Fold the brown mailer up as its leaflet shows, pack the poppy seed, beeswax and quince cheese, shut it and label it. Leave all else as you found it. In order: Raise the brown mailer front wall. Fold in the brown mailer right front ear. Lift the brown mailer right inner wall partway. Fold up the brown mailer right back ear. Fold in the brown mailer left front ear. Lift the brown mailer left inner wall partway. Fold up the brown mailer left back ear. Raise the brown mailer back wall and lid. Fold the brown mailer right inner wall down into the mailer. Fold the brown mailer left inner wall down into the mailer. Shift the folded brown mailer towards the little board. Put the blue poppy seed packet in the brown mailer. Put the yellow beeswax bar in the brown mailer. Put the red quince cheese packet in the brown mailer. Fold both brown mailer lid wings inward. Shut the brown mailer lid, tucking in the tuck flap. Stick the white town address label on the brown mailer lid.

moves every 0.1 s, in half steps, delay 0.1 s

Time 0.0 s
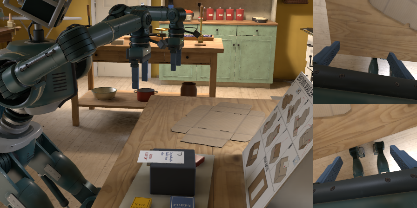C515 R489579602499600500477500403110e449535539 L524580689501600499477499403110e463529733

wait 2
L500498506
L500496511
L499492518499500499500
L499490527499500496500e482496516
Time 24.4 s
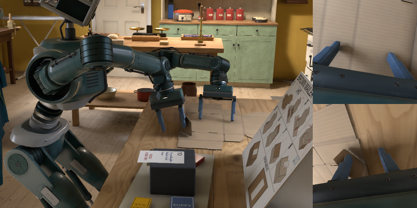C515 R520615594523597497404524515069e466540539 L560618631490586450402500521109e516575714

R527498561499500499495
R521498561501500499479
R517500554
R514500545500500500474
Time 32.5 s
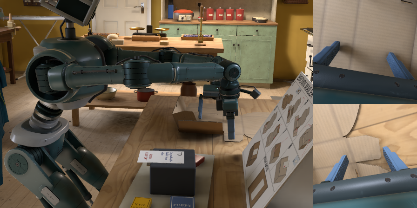C515 R566619586509599506485507401081e489561563 L560618631489586450402500521109e516575714

R504518513
R506510520500500500500
R504506521
R503500514 L496528499
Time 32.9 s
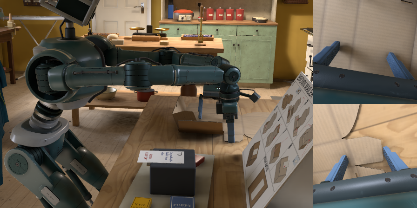C515 R566621588510599504484505401082e490562564 L560618631489586450402500521109e516575714

R503490511507498499500
R503480514510498499500
R504464518516500499500
R504454527523500497500
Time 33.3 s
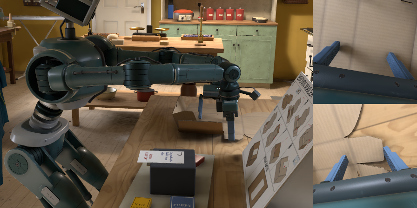C515 R567617588510599508484510402082e489561563 L560618631489586450402500521109e516575714

R506448540531498494500
R507448552538498493500
R510454566540498494500
R511470579535498496500
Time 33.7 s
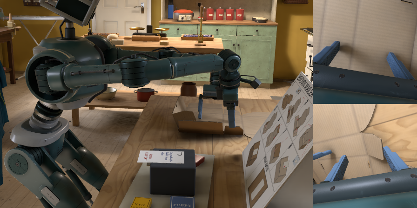C515 R568606593514595526484529405082e488559560 L560618631490586451402500521110e516575714

R513496586531498497500
R513524583527498499500
R513550569520498500500e508528517
R513560555514500500500e506532514 L497528500503502500500
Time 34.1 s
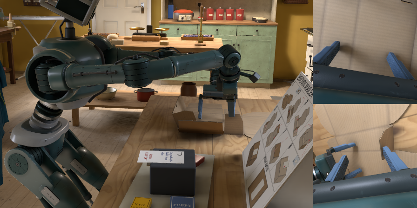C515 R570605611516588544486546412081e490562565 L560618631489586450402500521109e516575715

R510546541510500499500e508530514
R507548527e503526508
R504534513 L499520501
R503510503500500500500 L501508507503500500487
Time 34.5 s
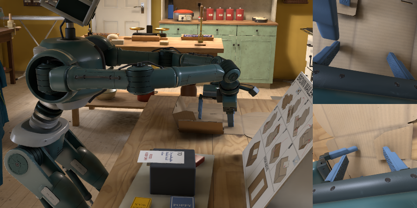C515 R571614617516586548487550414080e491566567 L560618631489586450402500521109e516575715

R501466496493500501500 L507472521503496500500
R497426492487504504500 L508434537503492497480
R484422493487518510500 L490416547507492493500
R475452497491536520500 L466432556514492489488e486448559
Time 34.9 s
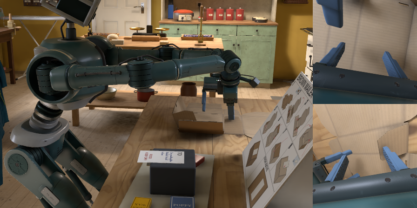C515 R571604616516589542483544412081e491561569 L561609636493587452401501517085e516572718

R466482500499554527500 L445458561521492484500
R458498503503568531500 L425476563525494480490
R455504503507572533500 L416486563528496480500
R456506504507572533500 L418486562530496479490
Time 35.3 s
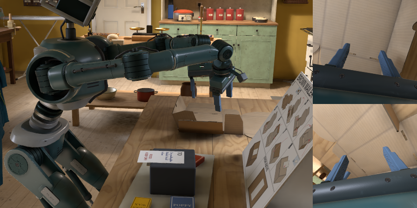C515 R561600616513593535434534433081e488554563 L545600651509595469402513513066e510561736

R455506506507572533500 L416486563530496479500
R455506506507572533500 L416486563528496480489e472466540
R455510506508574534500e484478479 L415492562525496483500e472468534
R456520507507572533500 L416504561523496486486
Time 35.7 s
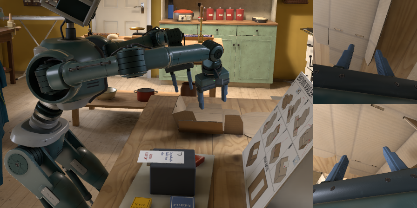C515 R552602618509594534403516480081e484550557 L527597665525596489404526513046e503554745

R463544506506560528500 L424526556514498492500
R473568504504546521500 L439552544507500499500
R486580503501526513500 L476578524
R496572501 L510586507
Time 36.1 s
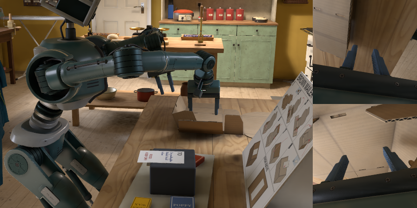C515 R545612619506594534401501514081e483551555 L515605674529596495406530514034e499556751

R500544500 L516558501500500500500
R500514500500500500500 L506520500
R499500499
hold
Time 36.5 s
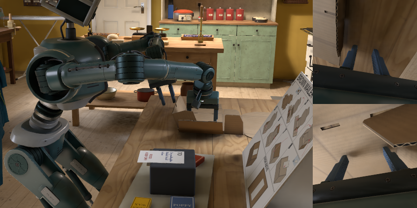C515 R545620619505594534401500516081e484555554 L518615674529596495406530514034e500562752

hold
hold
hold
R500498500
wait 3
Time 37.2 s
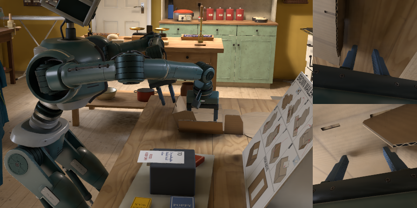C515 R545620619505594533401500516081e484555554 L518615674529596495406530514034e500562752

R500516500 L540498494500500500510
R500528500 L575494487500500500523e513492482
R500524500 L572494479
L554500469501500501524
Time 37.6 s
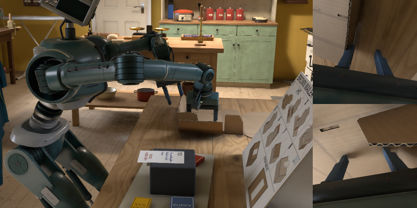C515 R545621619505594534401500516080e484556554 L528613672530595495406530514055e502561749

L535500453
L523496441
L509496435500500500494
L500498435500500500479
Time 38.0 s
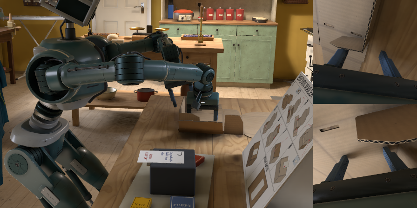C515 R545621619505594534401500516080e484556554 L533612660529596496405529514069e509560737

L499500442
L500500452500502500474
L500500466
L496502476500500500477
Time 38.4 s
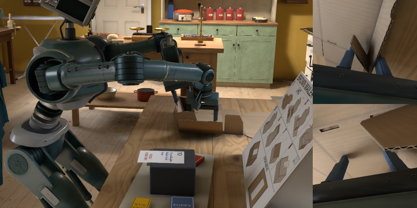C515 R545621619505594534401499516080e484556554 L533612650529596496405529515038e512559728

L492504486
L490504490499500499490
L490504493499500499490
L493504496e500494497
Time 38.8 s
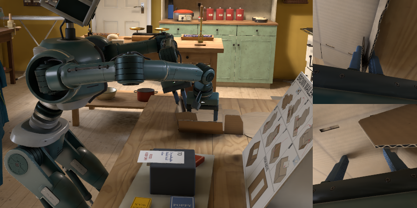C515 R545621619505594534401500516080e484556554 L530613648529596496405529514011e514560725

L497502497
L497500497499502501507
L499492499
L501478501501500501517
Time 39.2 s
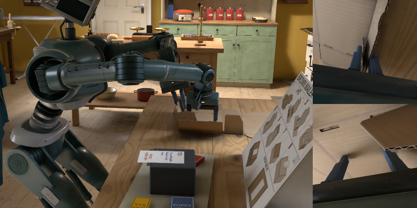C515 R545621619505594534401499516080e484556554 L529612647529596495406530514018e514559725

L500448508500498500500
L499426516499492501516
L510432527494468508500
L525452534491444514507
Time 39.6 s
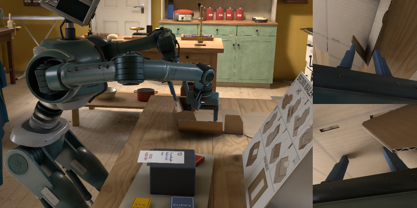C515 R545621619505594534401500516080e484556554 L529600650529596496405529509043e512554726

L535476535489432517500e491490517
L540490537486426517505e493496516
L541496535487424516500e494502517
L540498534489424517506e497506511
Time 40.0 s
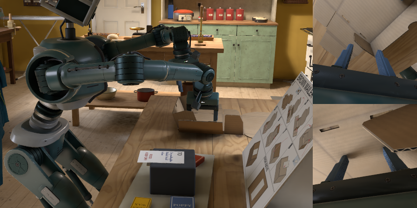C515 R545621619505594534401500516080e484556554 L537595659516599499414513451053e510552731

L541500533487424518500e497506511
L541500533487424518506
L542502537489424517500
L544508541489428514508
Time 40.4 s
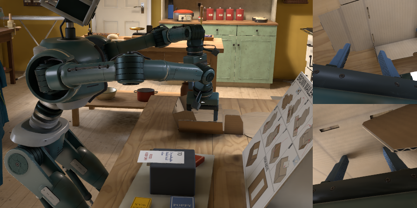C515 R545621619505594534401500516080e484556554 L546595666503600495454497411065e509554734

L542528551491442511500
L538548564497460508507
L532564572501480504500e483526540
L527566567503494500500e483524537
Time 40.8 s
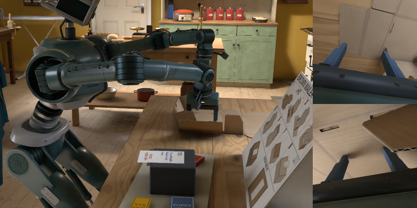C515 R545621619505594534401499516080e484556554 L553602677499600492484492402080e508558739

L515542541e489516523
L504516513e496504507
hold
hold
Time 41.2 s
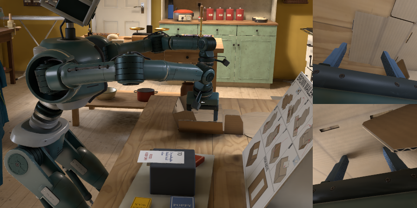C515 R545621619505594534401499516080e484556554 L556609685499600493485493401080e506561744

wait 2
L504502499
hold
L503504497
hold
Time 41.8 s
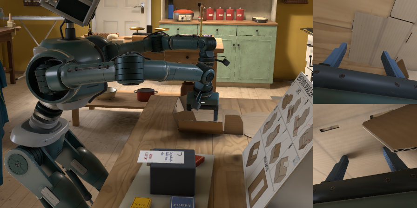C515 R545621619505594534401499516080e484556554 L556609685499600493485493401080e506561743

hold
hold
L497532503500514503500
L493558504500526506500
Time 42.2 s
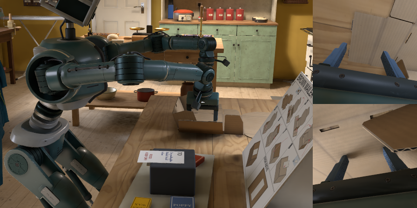C515 R545621619505594534401500516080e484556554 L556610684499600493484493402080e506561743

L494556503501518504500
L497536497501508501500
L497518489
L500506483
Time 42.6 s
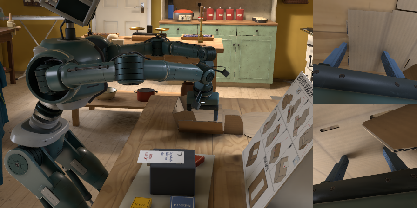C515 R545621619505594534401500516080e484556554 L554619684496600494473493404080e506566743

L499502484
L500496489494504494500
L499492490489504475500
L499486490483502458500
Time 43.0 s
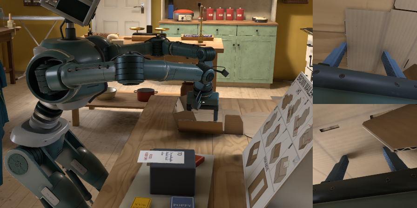C515 R545621619505594534401499516080e484556554 L554619684500600494472494404081e506566743

L499482487480498452500
L501476484479492456500e459498549
L504462479476482476500
L504448473473476499500
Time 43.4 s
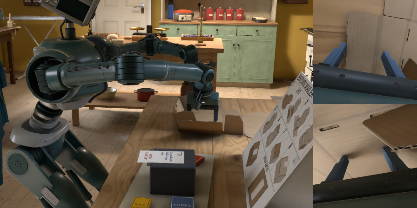C515 R545621618505594534401500516080e484556554 L555614683534593483475491404081e498566755

L501434465475482508500
L496426456477494508500
L494424443480502508500
L493426434483504511500
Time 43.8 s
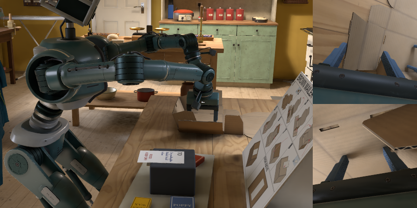C515 R545621618505594534401500516080e484556554 L554599676532590471486475404080e497563755

L490436422487504513500e531470455
L490450417491502511500e535468442
L490466414497502508500e535474436
L496482422500504508500e534478432
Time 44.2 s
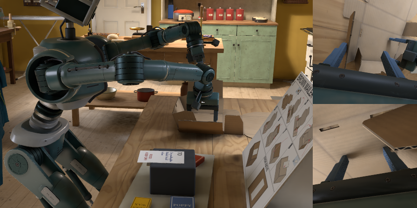C515 R545621618505594534401500516080e484556554 L552587659524590464486466407080e504557745

L535500465504504510500
L578514513510504510500
L598522536511504511500
L596528537514504511500
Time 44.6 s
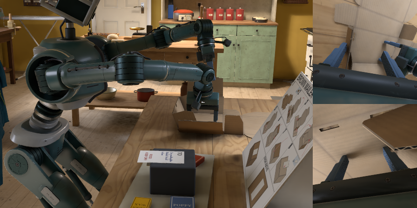C515 R545621618505594534401500516080e484556554 L561587655516593468486470406080e510555732

L583546533518504510500
L565568526523502506500
L541592516525502503500
L520598509527502501500e511526460
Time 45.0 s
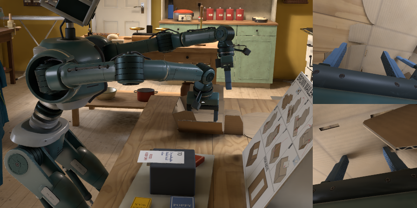C515 R545621618505594534401500516080e484556554 L577598661508598481485483403080e515557719

L507564504518500499500e506512480
hold
hold
hold
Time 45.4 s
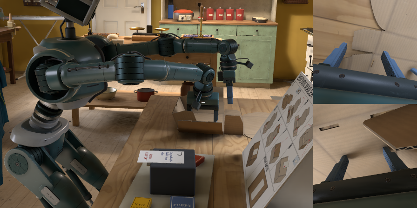C515 R545621618505594534401500516080e484556554 L578609661508599492485493401080e516560713

L506534494501502501503
L507562490501504501500
L504560490
L503536494
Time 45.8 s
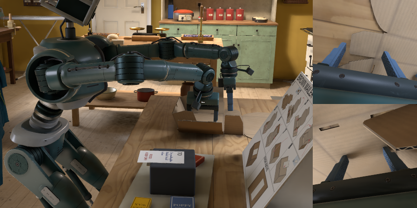C515 R545621618505594534401500516080e484556554 L579617660508599492483494402083e517564712

L500520489
L499506482
L499502482
L501496490
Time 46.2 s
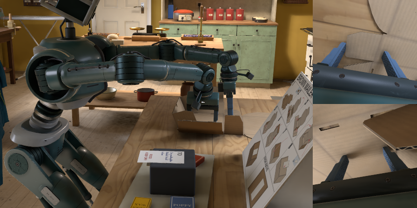C515 R545621618505594534401500516080e484556554 L579620658508599494484495401084e517566710

L499486490494502500500
L499476487490502501500
L497464483484500504500
L496454476477500506500
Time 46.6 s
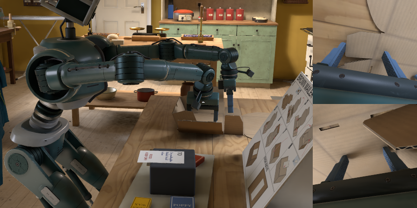C515 R545621618505594534401500516080e484555554 L579616658507599490483491402084e517565711

L494448463469502506500
L492448452463502506500e497492514
L492456441463500506500
L492464438469500506500
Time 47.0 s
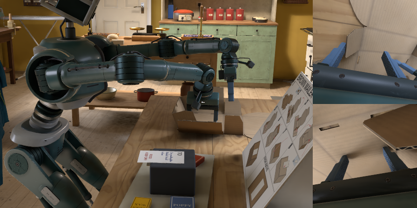C515 R545621618505594534401500516080e484555554 L577605651504595469484470406083e517563713

L490482434475500506500
L490502431479500504500
L492524438483500503500
L493538448489500503500
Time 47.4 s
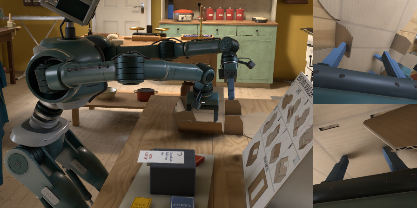C515 R545621618505594534401500516080e484555554 L575602636501588453485453413083e517565710

L496548462
L499550476e500518492
L500536489
L501510499
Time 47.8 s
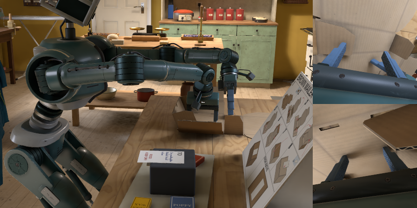C515 R545621618505594534401500516080e484556554 L574611629500586450485450414083e517570706

L503466503507500499500
L504428510513502496500
L506426517517516492500
L504452524518532487505
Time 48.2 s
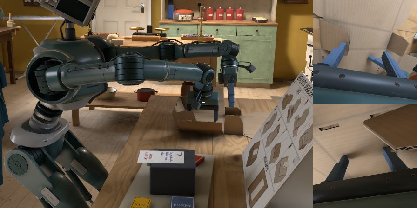C515 R545621618505594534401500516080e484556554 L574600631501590457479458412083e517563703

L504480530517550480500
L506500534516564476506
L507508535516570476500e500490500
L506508534514572477505e500490503
